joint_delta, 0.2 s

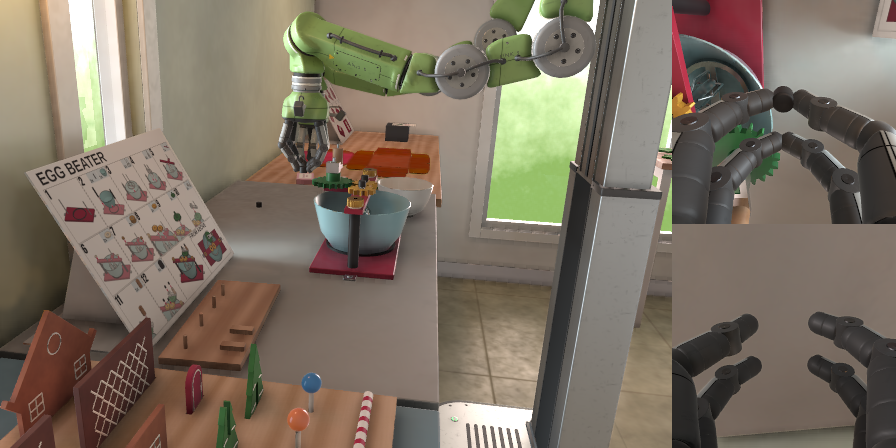R joints 6 19 29 52 137 124 48, 591 -248 951, 0 0 -100, 12 99 0, 35, tips 18 -26 146, 18 26 147, -18 26 147, -18 -26 147. L joints -7 -7 69 44 130 134 -43, 531 144 1017, 1 0 -100, 100 1 1, 10, tips 18 12 146, 18 -14 146, -18 -7 146, -18 4 146. Torso joints 847. Base. Camera 289 1304 1269, 14 -94 -31, -99 -16 3

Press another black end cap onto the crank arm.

R500499500501500499500499t500500500i500500500m500500500r500500500 L434458580490462559520490t500487494i500518493m500518491r500481490 B500500500
